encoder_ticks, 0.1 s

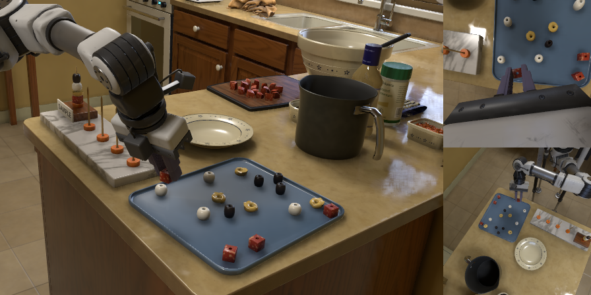R joints -40 109 71 132 89 99 -108, 613 -148 88, 45 11 -89, 25 -97 1, 18. Torso joints 566. Camera 142 -720 466, 66 63 -41, 71 -70 7
1597,3292,2851,3554,3062,3180,817,18,566

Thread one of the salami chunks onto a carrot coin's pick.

1487,3254,2776,3569,3053,3185,973,14,565
